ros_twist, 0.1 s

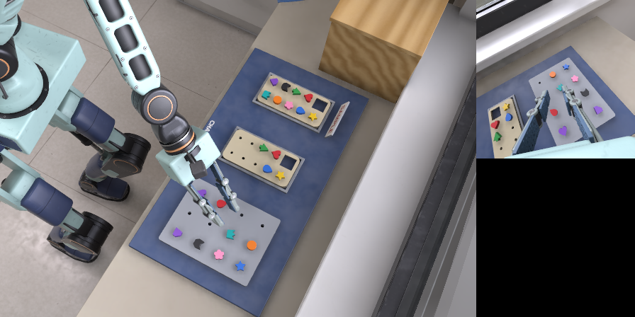R 541 -81 87, 54 -24 -80, -41 -91 0, 32. Camera 672 -401 1098, -13 39 -91, 94 35 2

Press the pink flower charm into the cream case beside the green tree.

twist: {linear: {x: -0.001, y: -0.160, z: -0.021}, angular: {x: -0.02, y: -0.04, z: -0.35}}
gripper: {position: 0.032}
